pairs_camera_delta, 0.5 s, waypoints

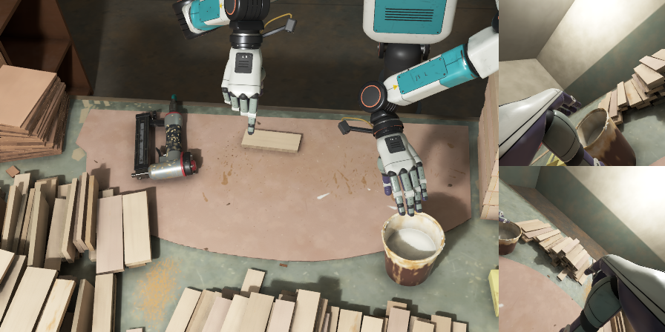R 11 -115 1370, 10 62 78, -16 78 -60, 65, tips 15 -10 122, 16 103 119, 6 37 87, -9 32 78, -19 32 71. L 308 71 1391, 17 92 35, -11 -34 93, 93, tips 15 10 122, 21 -103 119, 4 -105 123, -13 -106 119, -28 -102 98. Camera 1323, -10 -62 -78

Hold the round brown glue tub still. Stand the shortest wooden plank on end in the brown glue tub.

R: position x=+6 y=+0 z=+18 rotation rx=-4.1 ry=-6.5 rz=-7.2 grip=-18 thumb thumb_x=+0 thumb_y=+15 thumb_z=+1 index index_x=-1 index_y=-13 index_z=+3 middle middle_x=+0 middle_y=-1 middle_z=-1 ring ring_x=+0 ring_y=+0 ring_z=+0 little little_x=+1 little_y=+0 little_z=+0 | L: position x=+4 y=+23 z=+18 grip=-21 thumb thumb_x=+0 thumb_y=-15 thumb_z=+0 index index_x=+0 index_y=+13 index_z=+3 middle middle_x=+0 middle_y=+15 middle_z=+0 ring ring_x=+0 ring_y=+15 ring_z=+0 little little_x=+0 little_y=+7 little_z=+4
